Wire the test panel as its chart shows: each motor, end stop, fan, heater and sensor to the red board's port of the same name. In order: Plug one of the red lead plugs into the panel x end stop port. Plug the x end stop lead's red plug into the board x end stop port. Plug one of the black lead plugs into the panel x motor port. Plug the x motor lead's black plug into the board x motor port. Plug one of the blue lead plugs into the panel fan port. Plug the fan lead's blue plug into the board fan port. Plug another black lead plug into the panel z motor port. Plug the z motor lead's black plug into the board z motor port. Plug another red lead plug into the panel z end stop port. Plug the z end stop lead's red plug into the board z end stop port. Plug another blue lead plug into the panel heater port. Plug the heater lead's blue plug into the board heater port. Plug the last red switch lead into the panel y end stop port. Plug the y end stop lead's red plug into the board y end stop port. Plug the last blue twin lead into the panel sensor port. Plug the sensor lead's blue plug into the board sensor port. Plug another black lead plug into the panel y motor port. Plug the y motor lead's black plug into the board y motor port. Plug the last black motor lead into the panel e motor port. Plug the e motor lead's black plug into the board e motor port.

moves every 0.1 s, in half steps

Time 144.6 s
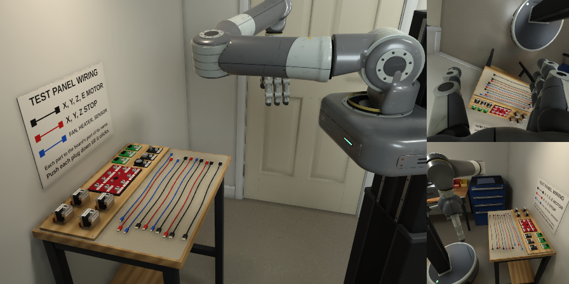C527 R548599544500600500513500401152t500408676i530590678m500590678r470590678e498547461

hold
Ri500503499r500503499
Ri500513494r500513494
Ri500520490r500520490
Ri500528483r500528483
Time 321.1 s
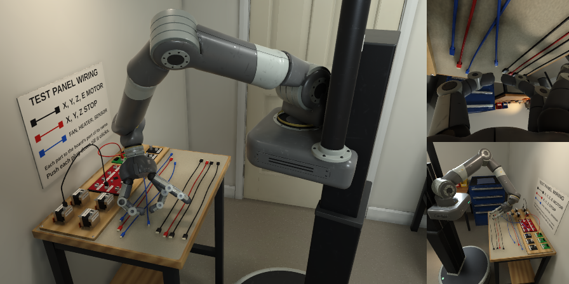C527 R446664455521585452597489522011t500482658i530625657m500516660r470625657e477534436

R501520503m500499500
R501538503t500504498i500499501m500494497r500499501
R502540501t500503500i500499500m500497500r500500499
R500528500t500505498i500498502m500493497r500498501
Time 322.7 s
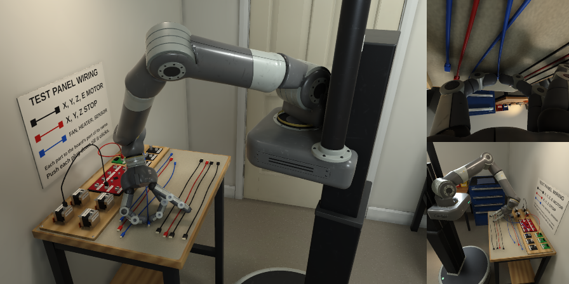C527 R446673455521585452597489522002t500486658i530622659m500512661r470625657e474541437

Rt500502499i500502498m500496498r500498502
Ri500499501m500495497r500494505
Rt500503498i500497502r500493506
Ri500496503r500494505
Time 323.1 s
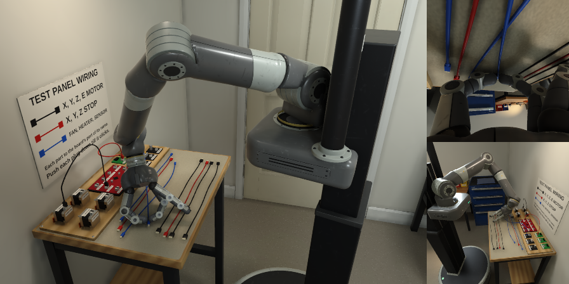C527 R446673455521585452597489522002t500486658i530622660m500511661r470620661e474541437

Ri500496503r500493505
hold
R500502500t500504498m500495497r500496503
R500496500t500507496i500497503m500489494r500496503
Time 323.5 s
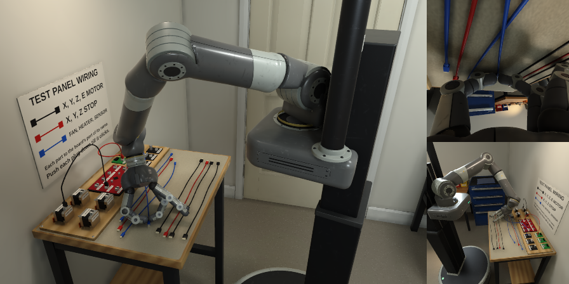C527 R447673455522585452597488522000t500486658i530619662m500510660r470614666e474541437

R498488499t500511494i500495504m500483490r500493505
R499476497t500512492i500493505m500481488r500492505e508488493
R500470500t500511493i500493505m500483490r500492505e510482494
R501474498t500508495i500492505m500488493r500492504
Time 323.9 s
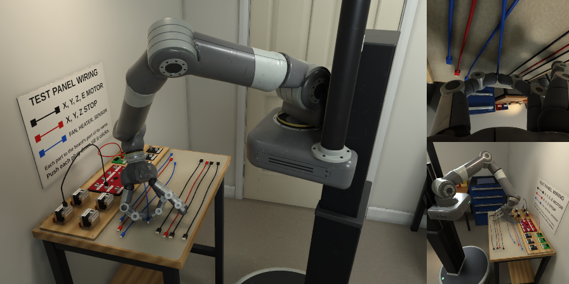C527 R446668455521585452597489522000t500487659i530612667m500510660r470606671e476538436

R500484500t500506496i500492505m500491495r500493504
Ri500493504r500494503
R500498500i500493504r500494503
Ri500494503
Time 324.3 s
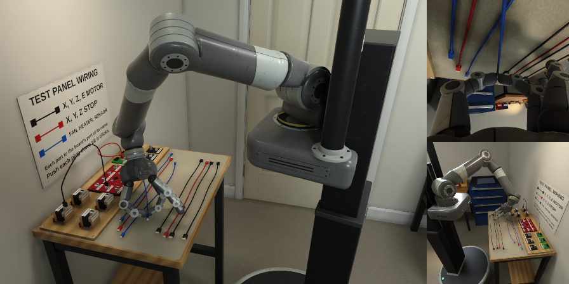C527 R446666455521585452597489522000t500486659i530603672m500510660r470598675e476536436

hold
R500498504502500501500i500496502
R499492520511504501500i500496502r500499500
R499486538522508500500
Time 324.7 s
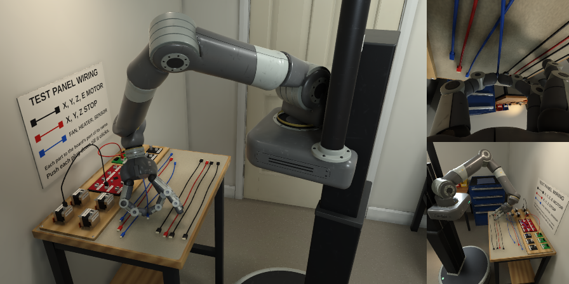C527 R446666457520587455597489520000t500486659i530598675m500510660r470595676e477535435

R497484550531510500500
R496484556536510500500t500507496i500498500m500490494
R496482556536510500500t500508495m500488493
R498482557536512500500t500509494i500499500m500486491
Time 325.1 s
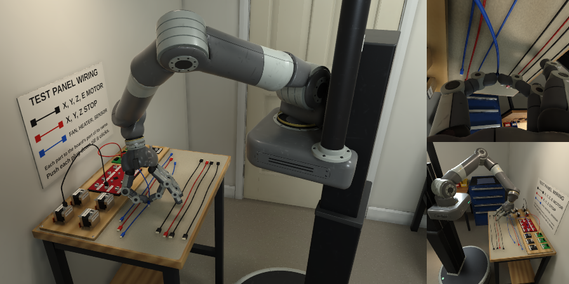C527 R445662469517595475598485509000t500486659i530595676m500510660r470595676e482534427

R497482559538512500500t500510493m500485490e527520448
R495482558538512500500t500512493m500483489e526530446
R493482557538512500500t500513492m500481488
R495484558538512501500
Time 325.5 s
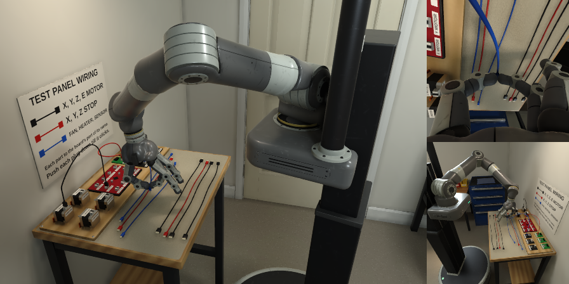C527 R444658482516599501599484495000t500487659i530595676m500510660r470595676e487539417

R495484558538512501500
R495484558538512500500
R489486557538510500500
R481490555538510501500
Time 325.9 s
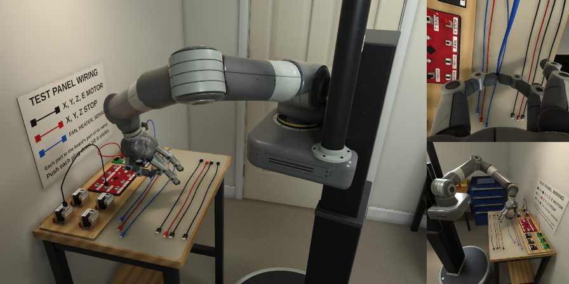C527 R443655494517596523598487484000t500487659i530595676m500510661r470595676e490548409

R471496548538512501500
R456502542538512501500
R440510534531510500500
R430516527522506500500
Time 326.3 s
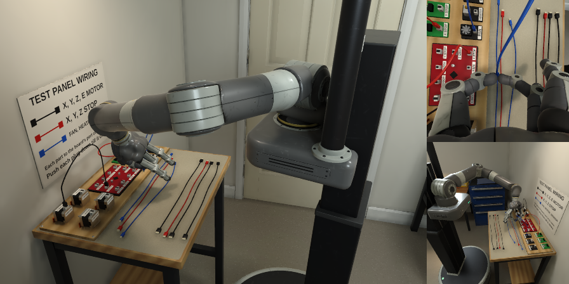C527 R434655506520585548596493471000t500487659i530595676m500510661r470595676e488564408

R430518522513502500500t500511493m500483489r500499500
R437514517t500510494i500499501m500485491
R454510510t500511493m500483490
R473506509m500484490
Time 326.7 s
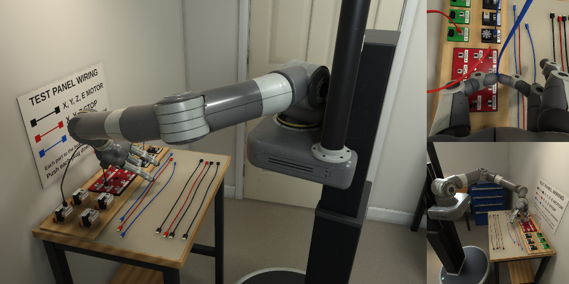C527 R420658510522582553595494470000t500487659i530594677m500510661r470593676e481571416

R489502503t500510494m500486492
R497500501t500507496m500490495
hold
Rm500490494
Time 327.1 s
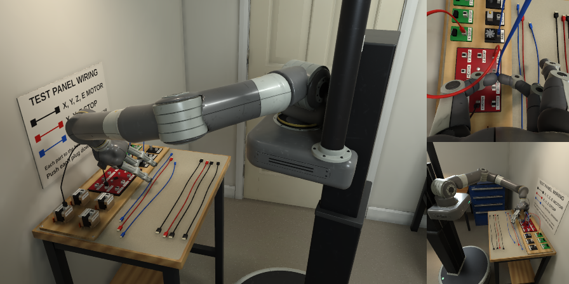C527 R419658510521582553595495470000t500487659i530594677m500510661r470593676e480571417

Rr500501500
hold
hold
R500512518502500501500
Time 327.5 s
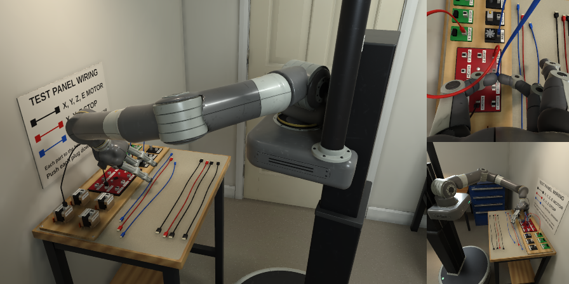C527 R419658510521582553595495470000t500487659i530594677m500510661r470595676e480571417

R499522533503498499500e491528513
R499524529
R502518514
R503510504
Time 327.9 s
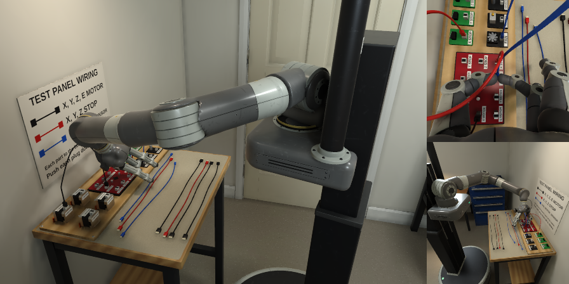C527 R419663515521582554596495471000t500487659i530594677m500510661r470595676e478576420

R501508503
R499506502
R500504500497500501500
R500502496487500504500
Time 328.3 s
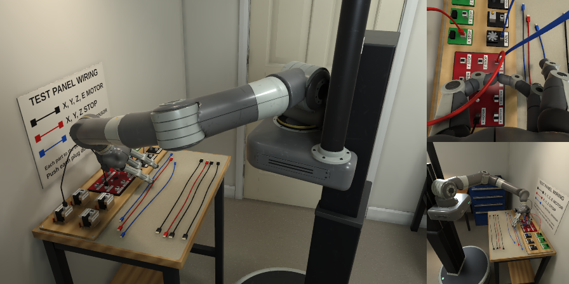C527 R419664516521582553596495471000t500487659i530594677m500510661r470595676e478576420

R500500496473500509500
R500500496468500510500t500508495i500501499m500488493
R500498496468500510500t500509494m500486491
R499498493466500509500t500508495m500488493
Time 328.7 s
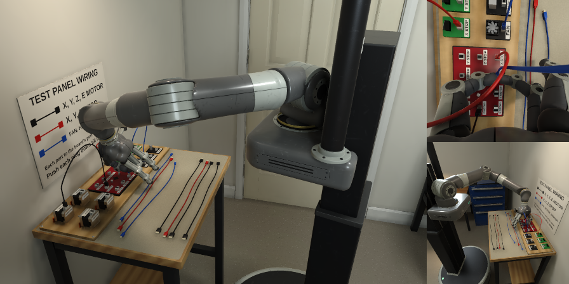C527 R419664514514593534596496472000t500487659i530594676m500510661r470595676e475564426

R499500493469500509500t500507496i500499500m500489494r500499501
R499500497481500506500i500499500m500490494r500499500
R501500498493500501500m500489493
Ri500501500m500490494
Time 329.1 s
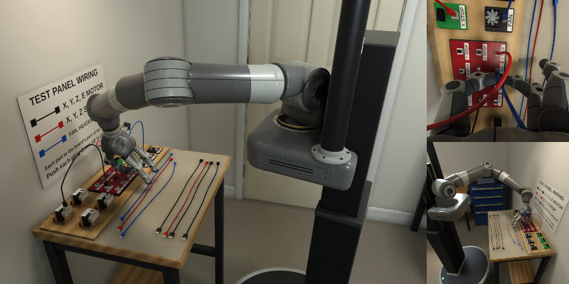C527 R418663513510597520596496473000t500487659i530593676m500510661r470593677e472556432

Rr500501500
Rm500489493
Rm500490494
hold
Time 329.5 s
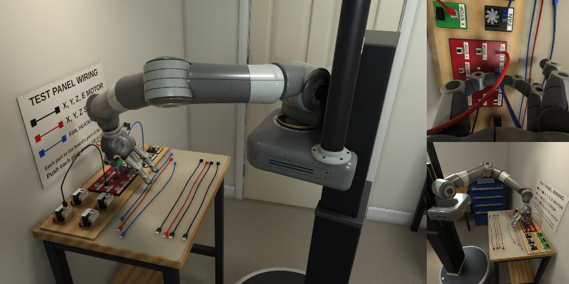C527 R418663513510597520596496473000t500487659i530595676m500510661r470595676e472556432

Rt500508495m500488493
hold
Rt500509494m500486491
R501504503t500510494m500485491
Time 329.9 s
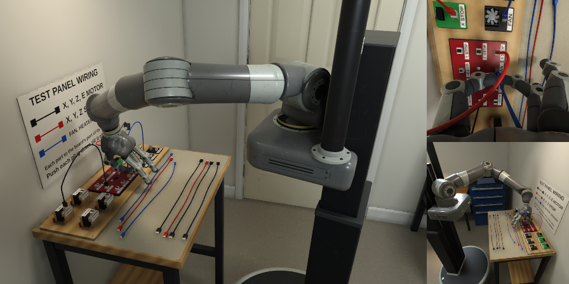C527 R418663513510597520596496473000t500487659i530594676m500510661r470594676e472556432

R499506502
R500508500t500511493m500483490
R502512501t500513492m500481488
R502514501t500515490m500478485
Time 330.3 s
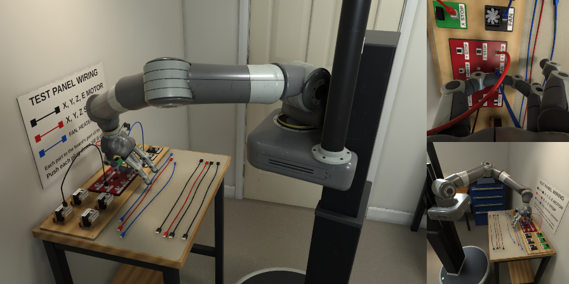C527 R418664513510597520596496473000t500487659i530594676m500510661r470594676e472557432

R502516501t500516489m500475483
R502518501t500518488m500473481
Rt500519486m500471478
R504512500
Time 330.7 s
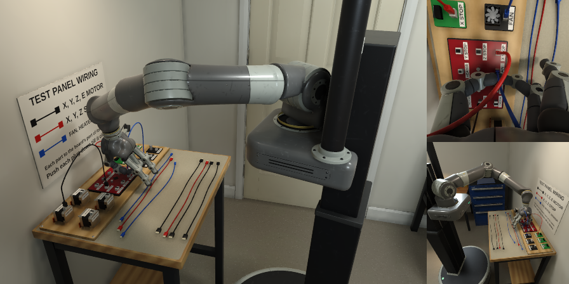C527 R418665513510597521596496473000t500487659i530594676m500510661r470594676e472558432

hold
hold
R502504501
R502496501
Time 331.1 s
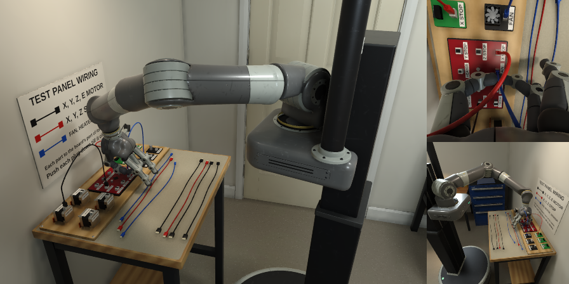C527 R418665513510597520596496473000t500487659i530594676m500510661r470594676e472557432

hold
Rt500518487m500472480
Rt500519487m500472479
Rt500520486m500471478
hold
Rt500514490i500508496m500478484r500508496
R502500501t500503496i500517491m500493494r500519489
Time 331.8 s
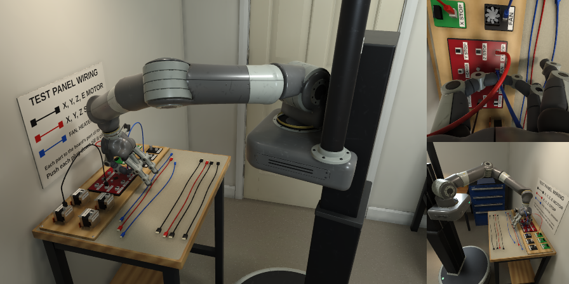C527 R418665513510597520596495473000t500487659i530596676m500510661r470596676e472557432

Rt500496499i500522487m500505499r500523486
R500500500t500494499i500519487m500507499r500519487
R499496497i500515489m500508500r500513490
R498490490t500497500m500504501r500508493
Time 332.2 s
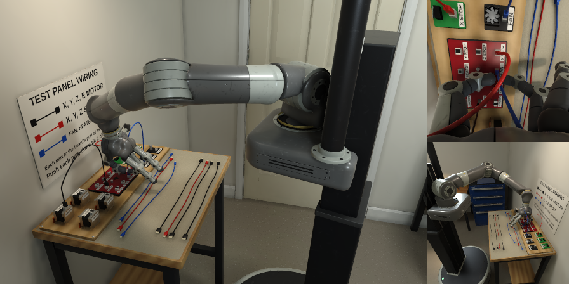C527 R418665513510597520596495473009t500483658i530620661m500515660r470620661e472557432

R495480479m500501500r500505496
R494468472i500502498
R501446467
R514426464497500501500
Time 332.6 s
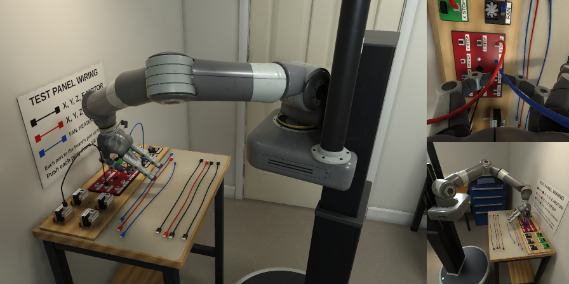C527 R417659508510597520596496473011t500482658i530624657m500516660r470625657e475552428

R537422467493500501500
R559428472491502500500
R569434470491502500500e547436470
R568444463488500501500
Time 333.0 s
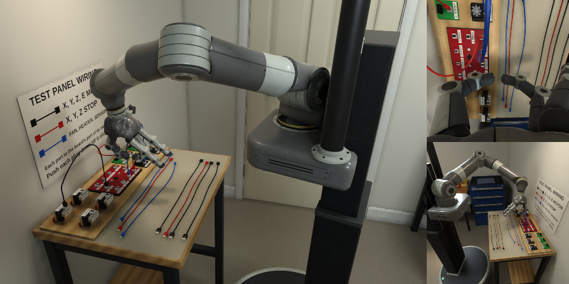C527 R429641500509599515596496472012t500481658i530625657m500516660r470625657e485537422

R562472449481502502500
R553504437474504502500
R541530429470502502500
R534544421468502501500
